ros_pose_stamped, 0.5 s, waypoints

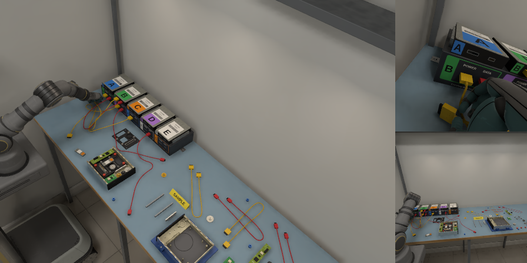R 581 189 15, 14 34 -93, 92 -40 0, 3, tips 15 28 90, 15 49 91, 5 36 62. Base. Camera -26 -1078 1203, 54 45 -72, 71 -70 10
pose: {position: {x: 0.5808, y: 0.1894, z: 0.0146}, orientation: {x: -0.822, y: -0.538, z: -0.156, w: 0.105}}
gripper: {position: 0.0027}
thumb: {thumb_x: 0.0145, thumb_y: 0.0276, thumb_z: 0.0896}
index: {index_x: 0.0152, index_y: 0.0494, index_z: 0.0910}
middle: {middle_x: 0.0050, middle_y: 0.0363, middle_z: 0.0616}
base: {forward: 0.0000, left: 0.0000, turn_left: 0.000}

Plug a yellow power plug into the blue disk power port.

pose: {position: {x: 0.5815, y: 0.1907, z: 0.0081}, orientation: {x: -0.822, y: -0.538, z: -0.157, w: 0.105}}
gripper: {position: 0.0018}
thumb: {thumb_x: 0.0145, thumb_y: 0.0286, thumb_z: 0.0906}
index: {index_x: 0.0152, index_y: 0.0506, index_z: 0.0921}
middle: {middle_x: 0.0050, middle_y: 0.0364, middle_z: 0.0626}
base: {forward: 0.0001, left: 0.0000, turn_left: 0.000}
